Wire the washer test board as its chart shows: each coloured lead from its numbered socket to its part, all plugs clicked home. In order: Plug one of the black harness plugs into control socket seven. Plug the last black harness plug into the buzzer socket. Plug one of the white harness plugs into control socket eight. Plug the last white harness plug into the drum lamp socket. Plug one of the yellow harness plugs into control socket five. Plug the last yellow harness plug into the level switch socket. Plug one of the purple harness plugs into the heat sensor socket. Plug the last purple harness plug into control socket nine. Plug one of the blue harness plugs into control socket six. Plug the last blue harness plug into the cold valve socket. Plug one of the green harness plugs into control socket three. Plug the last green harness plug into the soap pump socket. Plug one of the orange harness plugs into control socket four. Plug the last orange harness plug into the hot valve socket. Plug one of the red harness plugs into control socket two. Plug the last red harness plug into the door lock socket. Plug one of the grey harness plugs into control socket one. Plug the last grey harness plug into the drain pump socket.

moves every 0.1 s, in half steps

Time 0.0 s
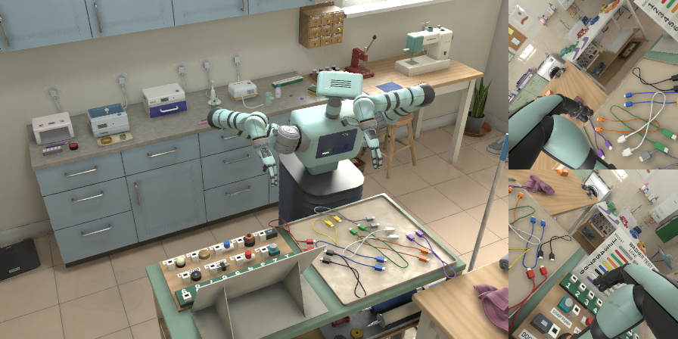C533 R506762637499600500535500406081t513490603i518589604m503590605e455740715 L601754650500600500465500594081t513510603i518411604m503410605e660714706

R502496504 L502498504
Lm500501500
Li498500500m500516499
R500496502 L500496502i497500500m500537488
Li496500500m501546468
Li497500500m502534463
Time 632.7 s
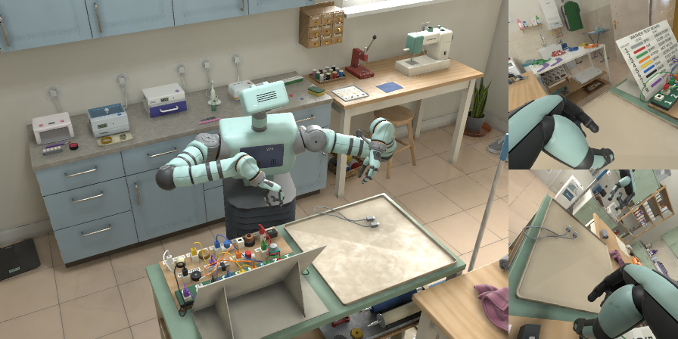C533 R512787627507599492598491481016t512520604i513560605m505536562e413757632 L594769641450586492484500599016t513481605i512441605m505464562e631785716

R545490491534536492500
R544494493533536490500
R544496493531536487500
R546496493530536485500
R546498493529536482500
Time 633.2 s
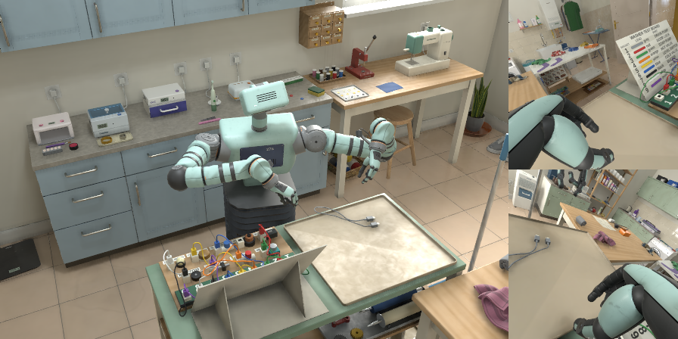C533 R526786625518596519584495446016t512520604i513560605m505536562e424756629 L594769641450586492484500599016t513481605i512441605m505464562e631785716

R544500493528534479500
R544500493527534477500
R544500495527536477500
R543500496524536475500
R543500496522534473500
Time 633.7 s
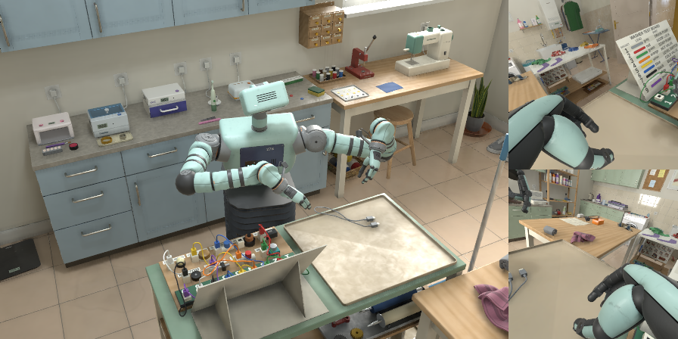C533 R539786624543584532563498423016t512520604i513560605m505536562e431760627 L594769641450586492484500599016t513481605i512441605m505464562e631785716

R543500496521534470500
R540502497518534468500
R538502499515532469500
R533500499512530472500
R526500500509524478500
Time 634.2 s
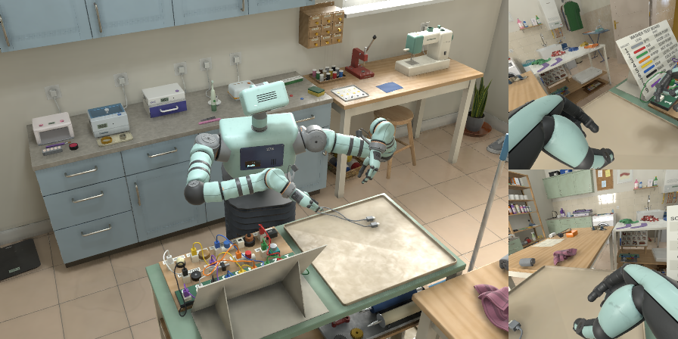C533 R553786622575561526534500406016t512520604i513560605m505536562e438772626 L594769641450586492484500599016t513481605i512441605m505464562e631785716

R519500501505516483500
R510498502502510490500
hold
hold
hold
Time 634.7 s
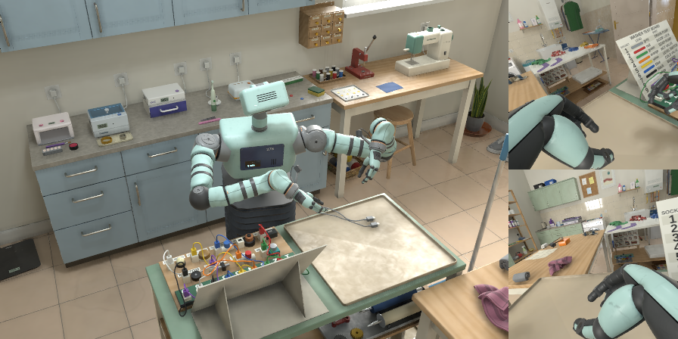C533 R556786622581554522526500403016t512520604i513560605m505536562e441777627 L594769641450586492484500599016t513481605i512441605m505464562e631785716

B499503500
B496514500
B493528499
B490541499
B487550499
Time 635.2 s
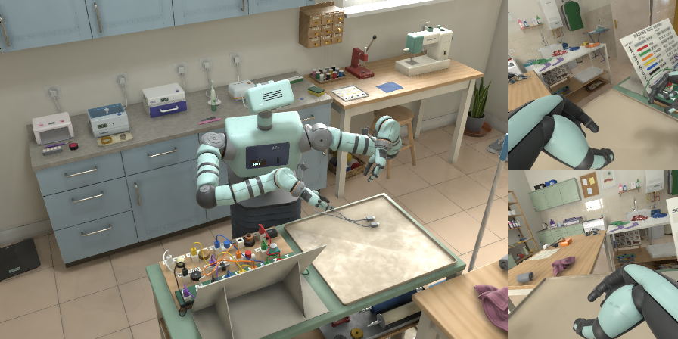C533 R565786626582554522526500403016t512520604i513560605m505536562e452777631 L603769645451587492484500599016t513481605i512441605m505464562e641785721

B486555499
B487554499
B488549499
B490539500
B493526500
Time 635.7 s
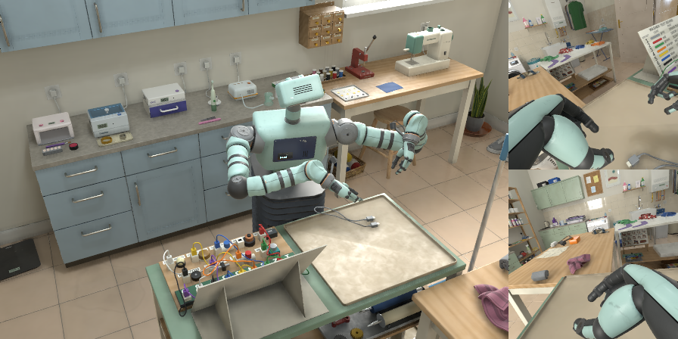C533 R593786638581555521525500403016t512520604i513560605m505536562e477777643 L631769657450586492484500599016t513481605i512441605m505464562e667784731

B497512500
hold
hold
hold
hold
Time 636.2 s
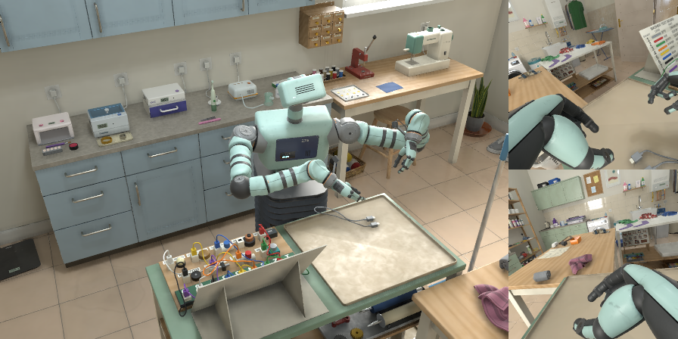C533 R593786638582554521525500403016t512520604i513560605m505536562e480777644 L631769657451587492484500599016t513481605i512441605m505464562e670784733

hold
hold
hold
hold
hold
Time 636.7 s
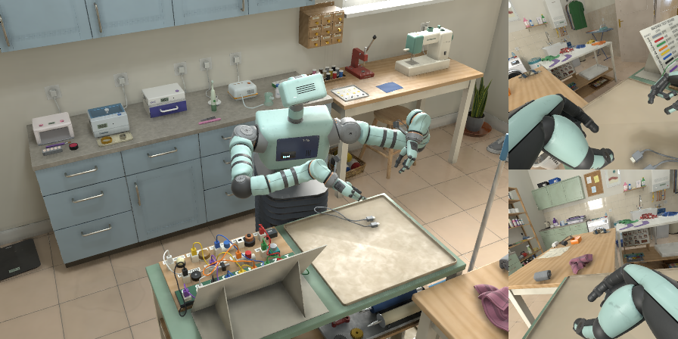C533 R594786638581554521525500403016t512520604i513560605m505536562e480777644 L632769658450586492484500599016t513481605i512441605m505464562e670785733

R498522506
R497550507497500501500
R497574507
R498592506e498566516
R507598505e505566519
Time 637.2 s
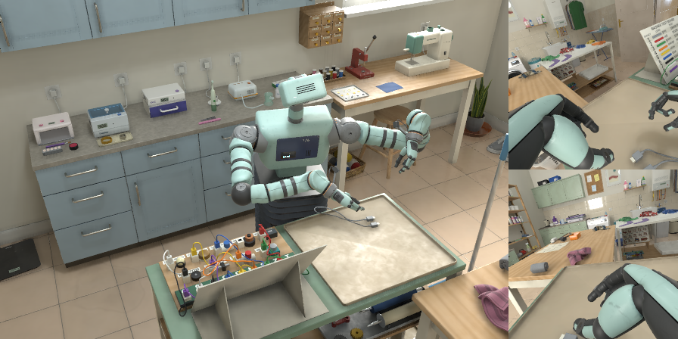C533 R594802639581555521525499403016t512520604i513560605m505536562e479789646 L632769658450586492484500599016t513481605i512441605m505464562e670785733

R517592507
R518572508
R518550510
R510524506
hold
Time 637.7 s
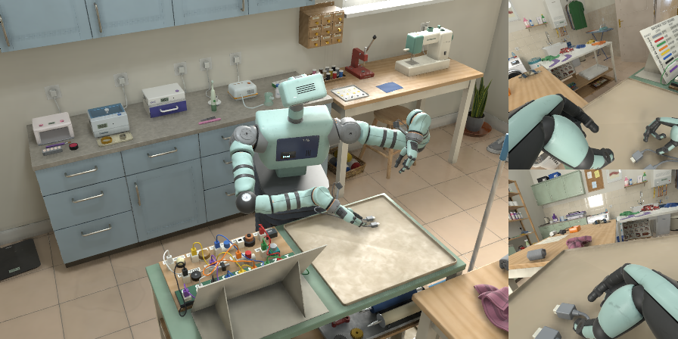C533 R599820641581555521526499403016t512520604i513560605m505536562e483802651 L632769658450586492484500599016t513481605i512441605m505464562e670785733

hold
hold
R509504499
R520512498
R525514497499500497500
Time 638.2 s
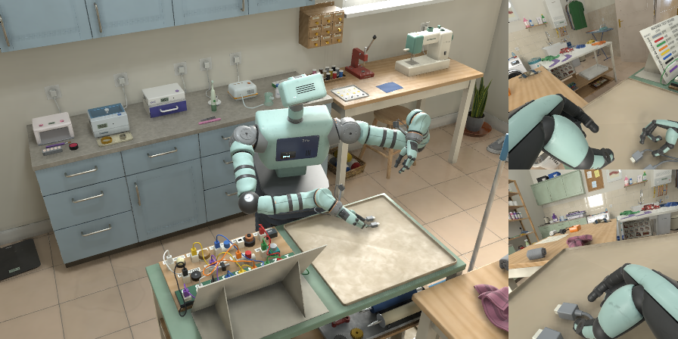C533 R602822640581555521525500403016t512520604i513560605m505536562e486803652 L632769658450586492484500599016t513481605i512441605m505464562e670785733

R522512498e524504504
R523512503
R521510507
R515508506
R509504504500500500500
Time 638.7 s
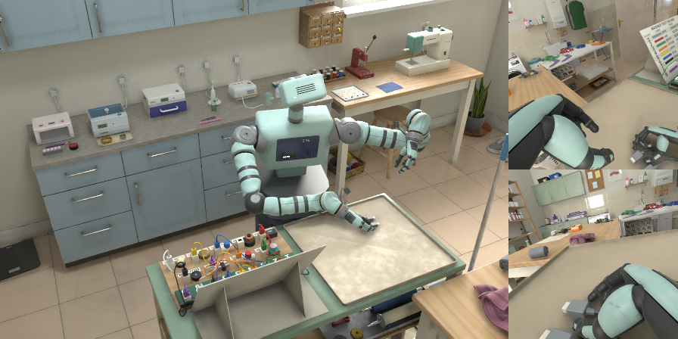C533 R608826641582554521525499403016t513520604i513560605m505536562e492805653 L632769658450586492484500599016t513481605i512441605m505464562e670784733

R503502503
hold
R499500502t499504499i500495499m500501499
Rt500509498i501490498m500500497
Rt500511498i501489498
Rt500509498i501491498m500500497
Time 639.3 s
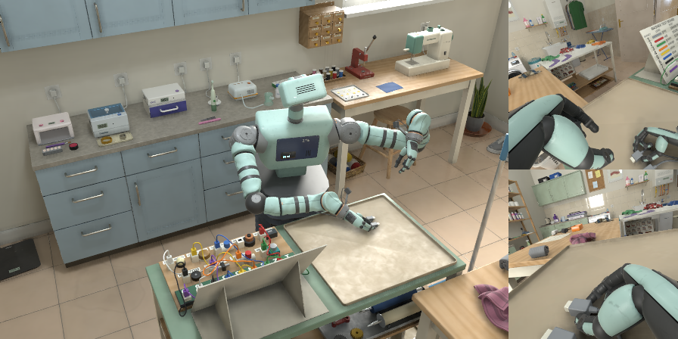C533 R609826641582554521526499403006t514526603i514553604m505536560e492805654 L632769658450586492484500599016t513481605i512441605m505464562e670785733

R497494501t499507499m500500497
R497488501t499508498i500492498
R497476501t499506499i500494499m500500497
R497466501t500503500i500497500
R498464504t500501500i500498500
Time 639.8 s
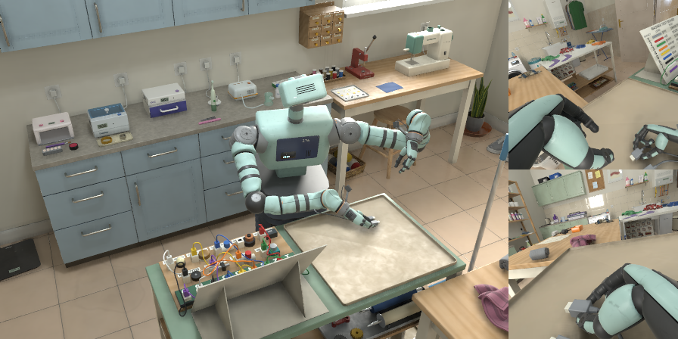C533 R609822641582554521525499403006t513526604i513553605m505536556e492803653 L632769658450586492484500599016t513481605i512441605m505464562e670785733

R497468501t501502500m500501499
R497480501t501504499i501496499
hold
Rm500500501
Ri500496499
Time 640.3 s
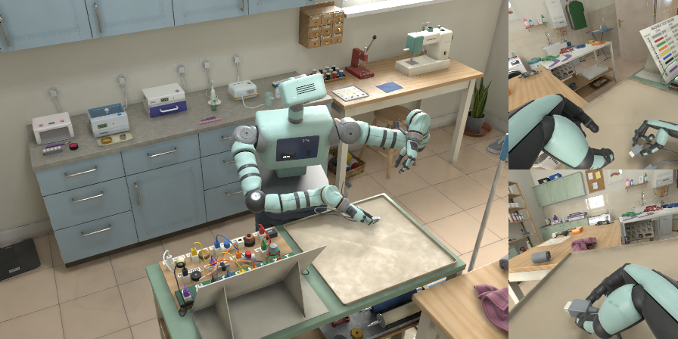C533 R609818641582554521525499403007t513526604i514553605m505537555e492801652 L632769658450586492484500599016t513481605i512441605m505464562e670785733

R499492502t500506499i500494499
R497470501t501507498i501493498m500500499e502476490
R496444500500498500500i501492498e501456483
R494416498498494504500t501508498m500501498e499434476
R492394494497492507500e499410471
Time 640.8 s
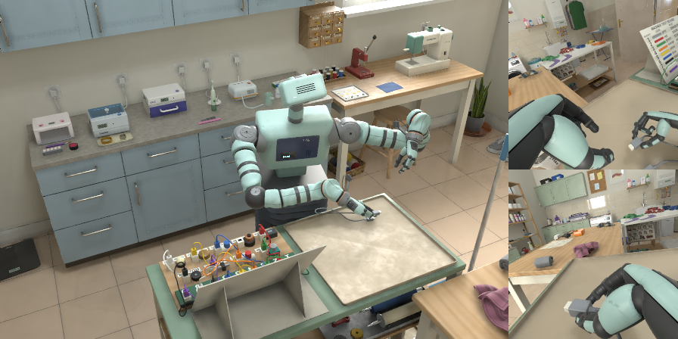C533 R608807640581555522527499404006t514526604i513553605m505537554e492792648 L632769658450586492484500599016t513481605i512441605m505464562e670785733

R488382488495488511500t501509498i501491497e494390474
R483376484492482514500t501511497i502489496e491378481
R478376480490478518500t501513496i502487495
R476378475487474521500t501515495i502486495
R475384477484468524500t501517494i502484494
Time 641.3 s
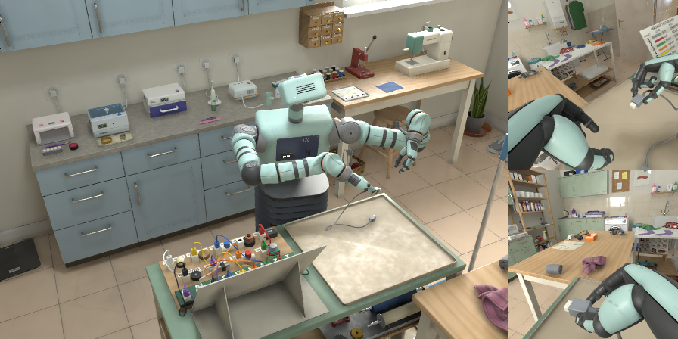C533 R603776635567568530544496410006t514527604i513552605m505538553e490760644 L632769658450586492484500599016t513481605i512441605m505464562e669785733

R475396481479464524500t502519493i503483493
R479412487477462523500t501513496i502488496m500500499
R482426490476462522500t501508498i501493498
R483438495473462519500
R484446498472460516500t501510497i501491497
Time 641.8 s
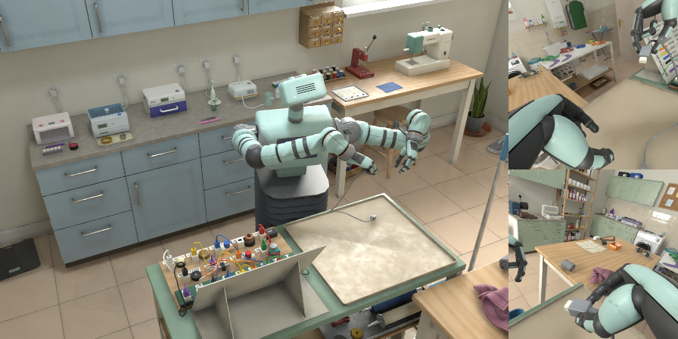C533 R598754631539587531573491433006t513526604i513552605m505538552e495745648 L632769658450586492484500599016t513481605i512441605m505464562e670785733

R485454500470462516500t501508498i501493498
R484460502467462512500t501511497i501491497
R479470498466462510500t501513496i502489496
R471480492466462508500t501515495i502487495
R457492484468460504500t501512496i502489496
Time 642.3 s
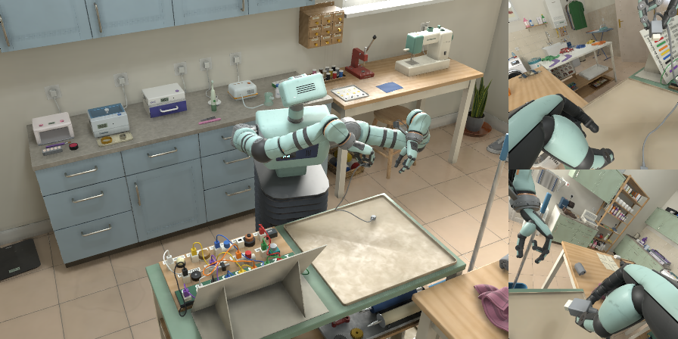C533 R592745629520597513594485468006t514527604i513552605m505538552e500741651 L632769658450586492484500599016t513481605i512441605m505464562e670784733

R444508474467460501500t501508497i501493498
R427528461468464500500t500509497i501492498
R414546451470466498500t501511497i502490497
R409556447477472497500t501513496i502487496
R410562445484478498500t501515495i502485495
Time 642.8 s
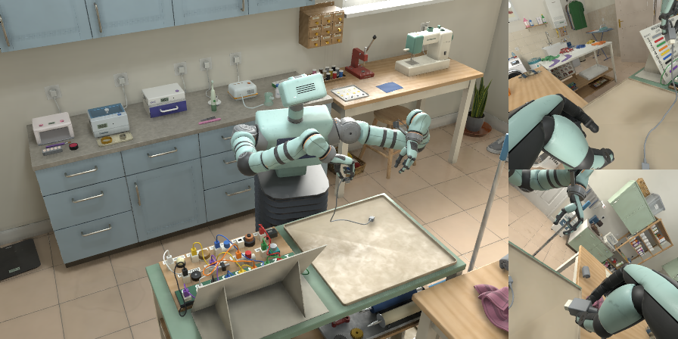C533 R572755617521597491598480506006t514527604i513552605m505538552e485754645 L632769658450586492484500599016t513481605i512441605m505464562e669785733

R412566446486482498500t501517494i502483494
R414568447487484499500t501519493i503482493
R416570448492488499500
R418572448492490499500
R418574448492488499500t501515495i503485495
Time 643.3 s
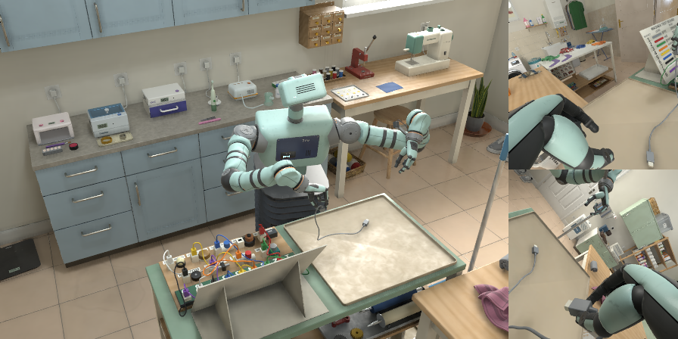C533 R549774601525595484595479522005t514527604i513552605m505538552e470771644 L632769658450586492484500599016t513481605i512441605m505464562e669785733

R419574449493488497500t501513495i502487495
R423576451493490497500t501512496i502489496
R427580452492492499500t501514495i502487495
R434582460492492499500t501512496i502489496
R447578467494492500500t501514496i502487496
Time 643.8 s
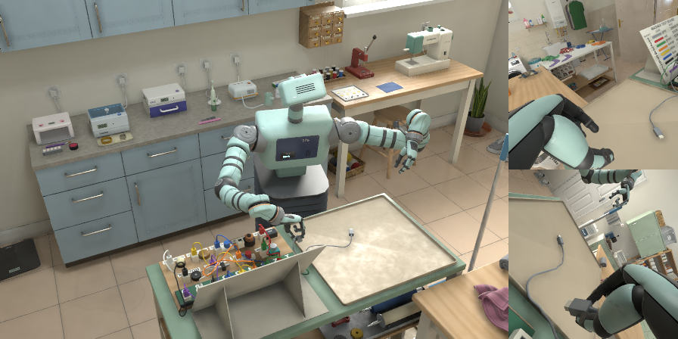C533 R530796587530593480592478533005t514527604i513552605m505538552e464783646 L632769658450586492484500599016t513481605i512441605m505464562e669785733

R464568478496496500500t501516495i502485495
R480552492t501517494i503483494
R492526499498500499500t501515494i503484494
Rt501509497i502490497
R499496502499500502500t500507498i501492498
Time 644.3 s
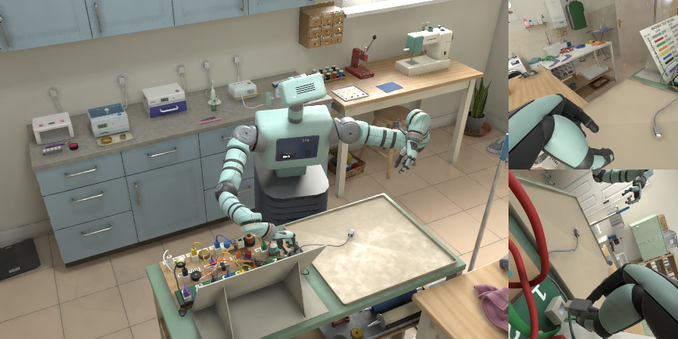C533 R525808583531593479591478535005t514527604i513553605m505538552e464788647 L632769658450586492484500599016t513481605i512441605m505464562e669785733

hold
hold
R497498503
hold
R498500506497498497500
R497504507490496494500t501507498i501493498
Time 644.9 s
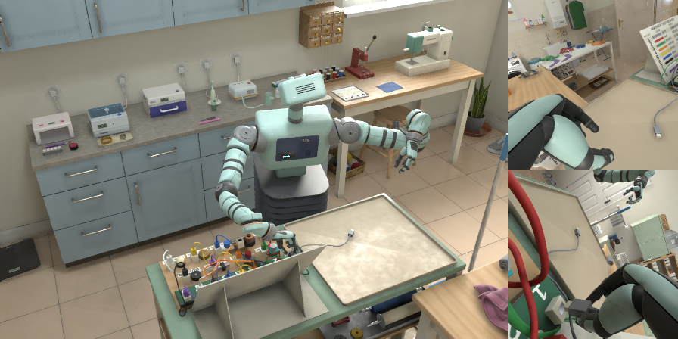C533 R524809583530593478591478536006t513527604i513553605m505538552e464788648 L632769658450586492484500599016t513481605i512441605m505464562e669785733

R497504507488494493500
R498506506t501506498i501494498m500500501
R498504504
R496500500
R494498500
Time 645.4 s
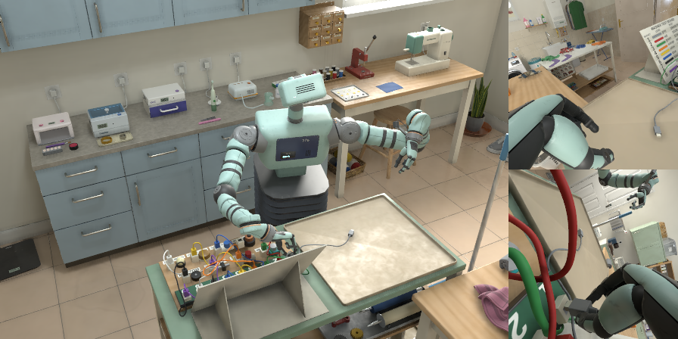C533 R524810584534590474589477540006t514526604i513553605m505538553e462791649 L632769658450586492484500599016t513481605i512441605m505464562e669785733

R496498500499500502500
R500496500496500509500
R507496503492498520500
R509498504489498521500
R506498502495498513500
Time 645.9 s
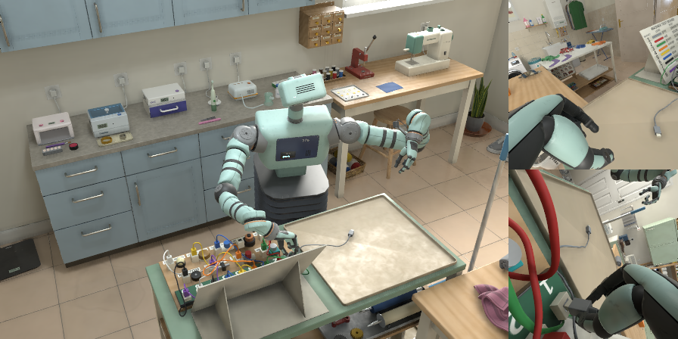C533 R525810583526592471590488541006t514527604i513553605m505538553e463789648 L632769658450586492484500599016t513481605i512441605m505464562e669785733

R503498503494498504500
R498500506488500497500
R494500508483502493500
R493502512480500490500m500500501
R492504514480500490500t501508498i501492498e466530518
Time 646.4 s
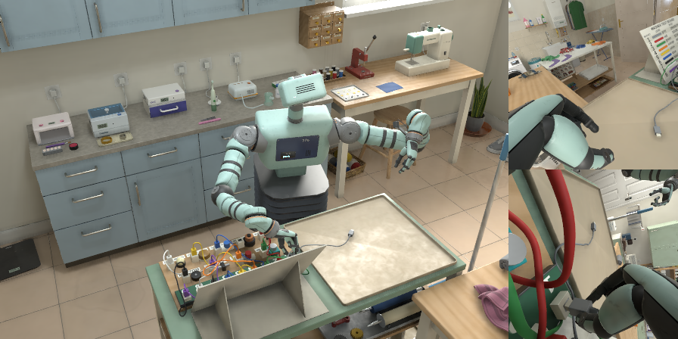C533 R525811584525588461590493542006t514527604i513553605m505538553e459793650 L632769658450586492484500599016t513481605i512441605m505464562e669785733

R493506512482500492500t501509497i501491497
R494506508487500495500t501511497i501489497m500500499
Rt502512497i502488496
Rt502513496i502486495
R497502501t503513496
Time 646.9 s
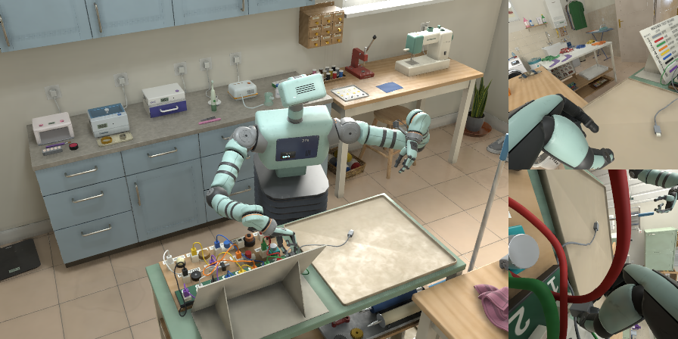C533 R525811586530582450590493543005t513527604i513553605m505538553e454797653 L632769658450586492484500599016t513481605i512441605m505464562e670785733

hold
R497504501504500495500t504521491i504479491m500500501
R498506499509500489500t505530485i506471485
R496508498509502489500t505530485i506470484
R496508498
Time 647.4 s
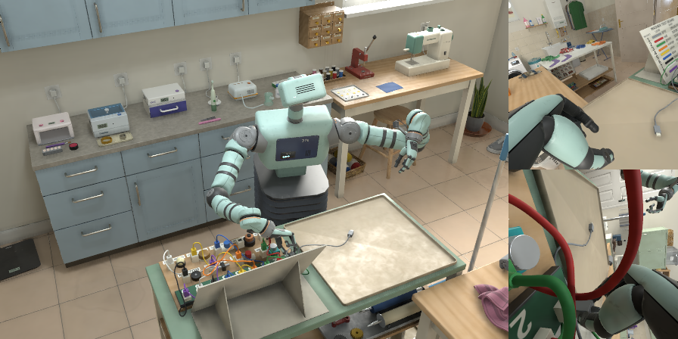C533 R524812586534582454590486542004t512529603i513552605m505538553e454798654 L632769658450586492484500599016t513481605i512441605m505464562e670785733

R496508498503500499500m500500499
R497510501t506529485
R499510502
R500512500
R501514498
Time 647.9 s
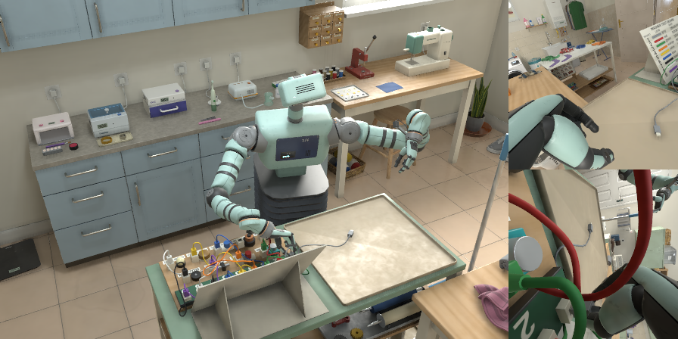C533 R524812586535582454590485542004t512529603i513553605m505538552e454799654 L632769658450586492484500599016t513481605i512441605m505464562e670785733

R501514498
R502516496
R500516496
R498516495t505529486
R494512498
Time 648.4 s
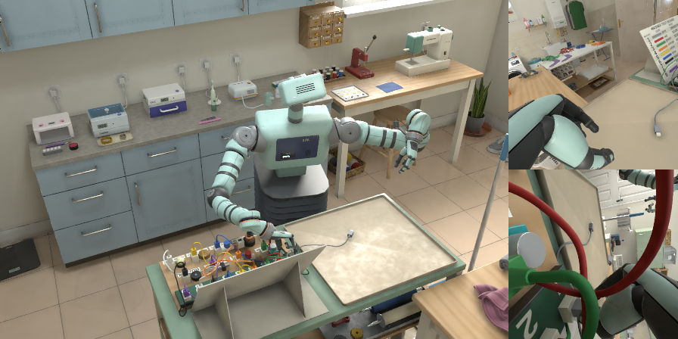C533 R524813585535582455590485542003t511530603i513553605m505538552e455799654 L632769658450586492484500599016t513481605i512441605m505464562e670785732

R494514500
R494514500
hold
R496514498
hold
Rt508526487
R497512497
hold
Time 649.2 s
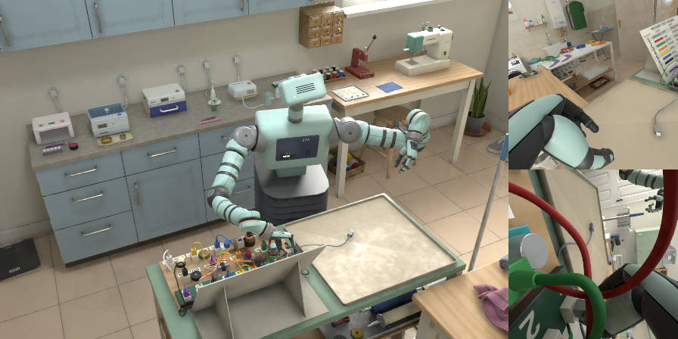C533 R524814586535582454590485542003t509531603i513554605m505538552e455800654 L632769658450586492484500599016t513481605i512441605m505464562e670785732

hold
R497504501t507520491i505473488
R497496503t506514495i503479492
R497494503t506511497i503483495
R497492503t505508498i502486496
Rt505507498i502488496
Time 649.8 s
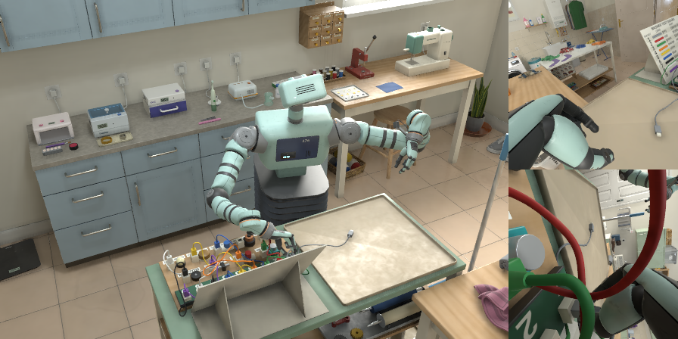C533 R524813586535582455590485542004t511529604i513554606m505538552e454799654 L632769657450586492484500599016t513481605i512441605m505464562e670785733

Rt503506499i501490497
Rt503505499i501492498
Rt503505499i501493498
Rt502504499i501495499
Rt500501500i500498500
Rt500499500i500500499
Rt500499500i500501500
Rt500498500i500501500
Rt500497500i500502500
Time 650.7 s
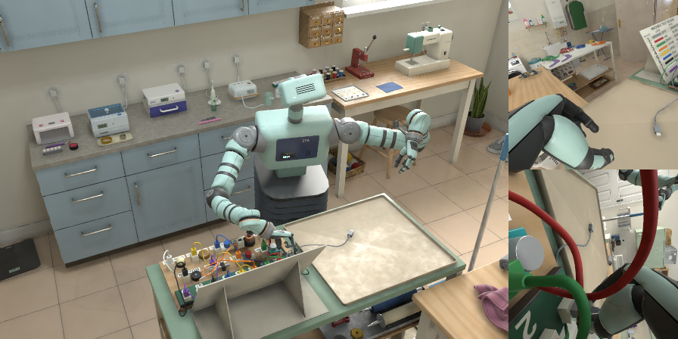C533 R524813586535582455590485542008t511526604i513556606m505538552e454799654 L632769658450586492484500599016t513481605i512441605m505464562e670785733

Rt500494500i500504500m500500502
Rt501495500m500499505
Ri500501500m500498506
Rt501498500m500499506
Rm500500505
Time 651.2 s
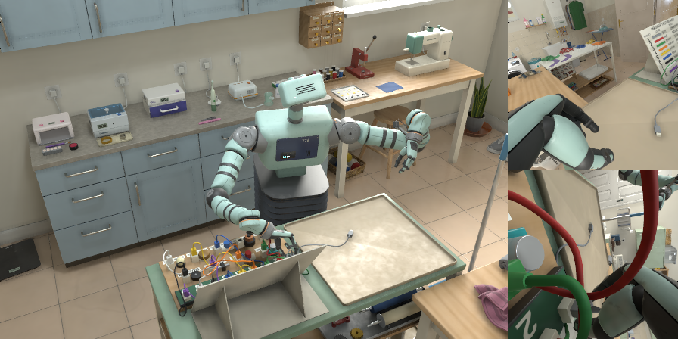C533 R524813586535582455590485542015t512520604i513559606m505536559e454799654 L632769658450586492484500599016t513481605i512441605m505464562e670785733

Rm500501503
R498494504
R492476514m500500501
R486454529504502502500m500500501
R490432546513506505500
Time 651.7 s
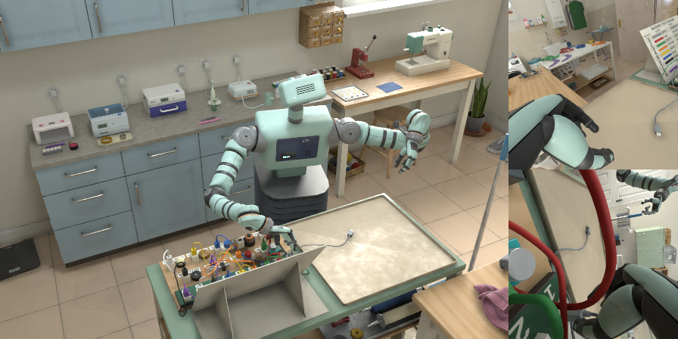C533 R523808589534583455590485541015t512520604i513559606m505536562e451797654 L632769658450586492484500599016t513481605i512441605m505464562e670785733

R499418560523512507500
R517422563532518511500
R533432561540522512500
R545446549545522512500
R552460537547522513500
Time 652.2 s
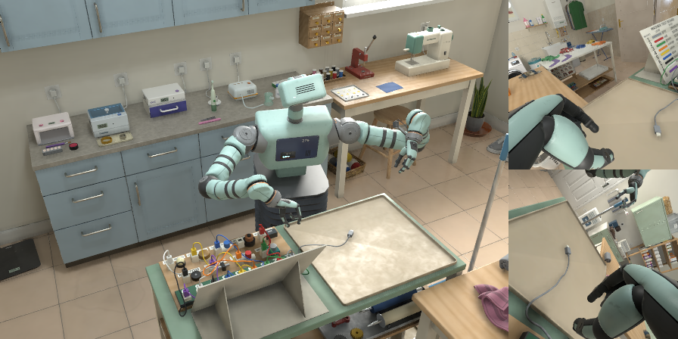C533 R528790605519596479597486520015t513520604i513559606m505536562e449781651 L632769658450586492484500599016t513481605i512441605m505464562e670785733

R556472528547522511500
R559480520547522507500
R559488514546522504500
R558492511544522503500
R561496510545522501500
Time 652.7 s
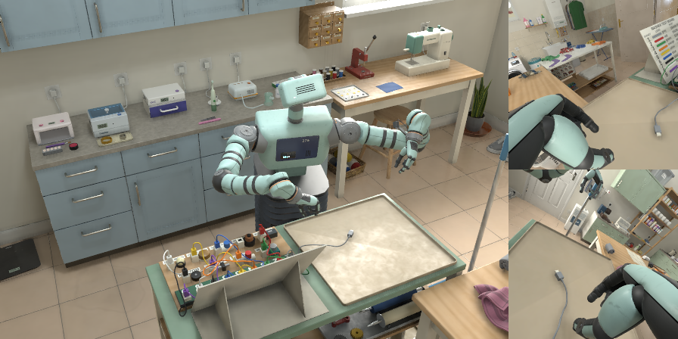C533 R545786611511597521599491493015t513520604i513559606m505536562e464771645 L632769658450586492484500599016t513481605i512441605m505464562e670785733

R562502508546520500500
R560510506545520497500
R559518505544520494500
R559532505544520492500
R557548504543520490500
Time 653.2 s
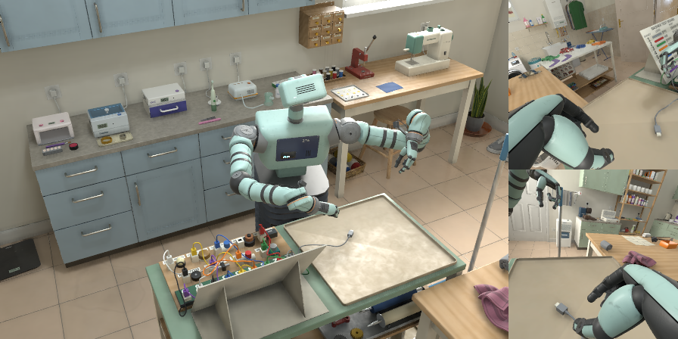C533 R563790613520579558596496472015t513520604i513559606m505536562e480774643 L632769658450586492484500599016t513481605i512441605m505464562e670785733

R553572503541520489500e556566512
R550592504537518489500e559580520
R543598511529514488500e550576525
R534594518521510491500
R523574523511506494500
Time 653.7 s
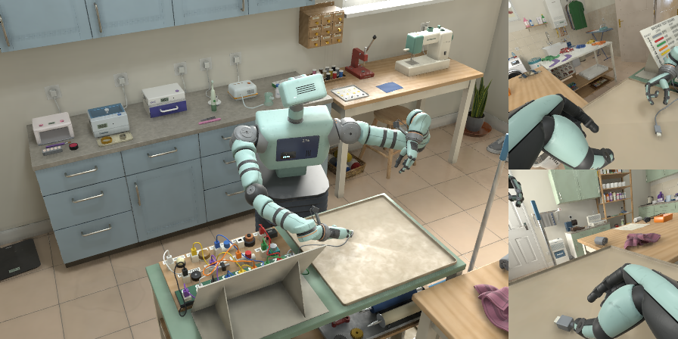C533 R576811615535556575591499459015t513520604i513559606m505536562e494791648 L632769658450586492484500599016t513481605i512441605m505464562e670784733

R514550523503504497500
R505524515
R500506506
hold
hold
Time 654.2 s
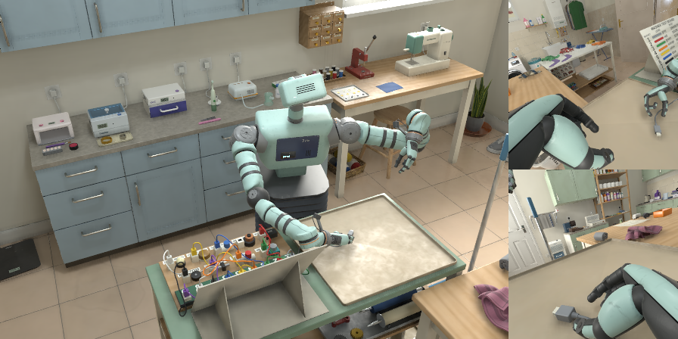C533 R579820618537553577590499457015t513520604i513559606m505536562e494796650 L632769658450586492484500599016t513481605i512441605m505464562e670785733

R504502512
R510508522500502500500
R514512523
R514512523497502501500
R512512524
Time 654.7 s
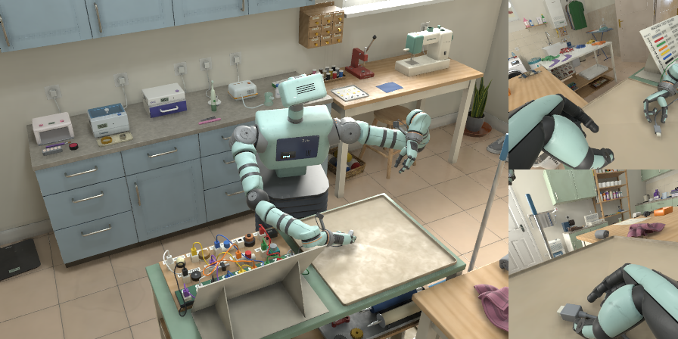C533 R583824623538553576590500456015t513520604i513559606m505536562e493800652 L632769658450586492484500599016t513481605i512441605m505464562e670785733

R508510523
R505508519
R503506514
R501500507
hold
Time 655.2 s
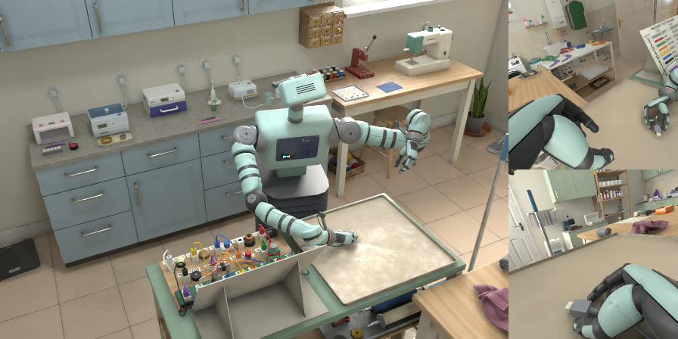C533 R584826626538554575589499455015t513520604i513559606m505536562e493803653 L632769658450586492484500599016t513481605i512441605m505464562e670785733

R498498504
Rt499502501i500496500
Rt499504500i500494500
Rt499505500i500494500
Rt499506500i500493500
Ri500493500
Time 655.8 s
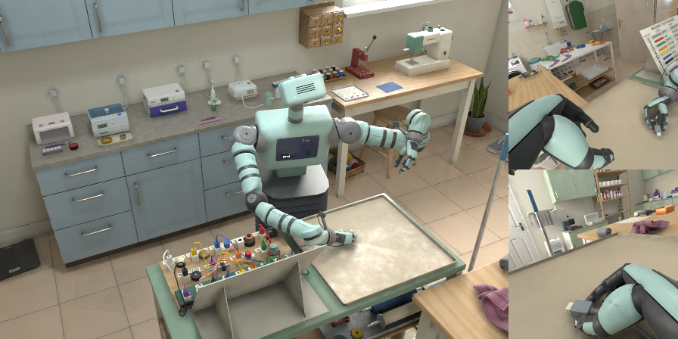C533 R585826627538554575589499455008t513524605i513553606m505536562e493803653 L632769658450586492484500599016t513481605i512441605m505464562e670785733

hold
Rt500505498i501494497
Rt500510497i502490496m500500498
Rt500514496i502487495m500500497
R497494501
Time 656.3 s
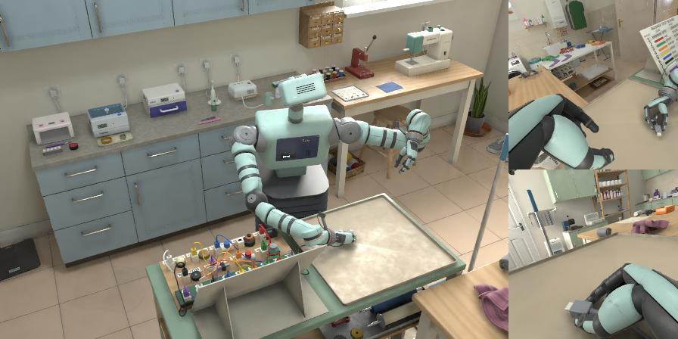C533 R585826627538554575589499455006t514525605i513550605m505537561e493803653 L632769658450586492484500599016t513481605i512441605m505464562e670785733

R497488501m500500497
R497476503t500511497i502489497
R498466504t500507498i501493498m500500497
R497464503t501506498i501494498
R497468503m500500497
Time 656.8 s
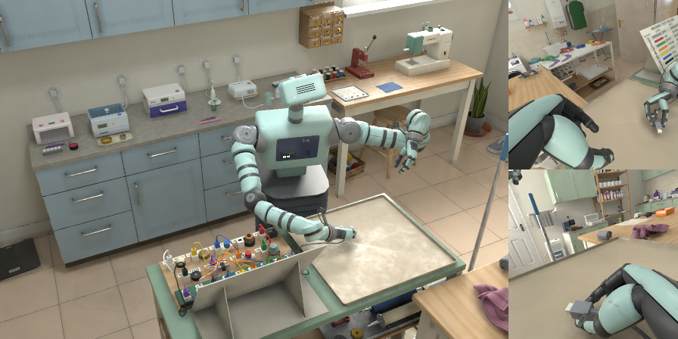C533 R585820627538554575589499455007t513525605i513551606m506537557e491801652 L632769658450586492484500599016t513481605i512441605m505464562e670785733

R497480501
Rm500500499
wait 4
R498496504
hold
hold
hold
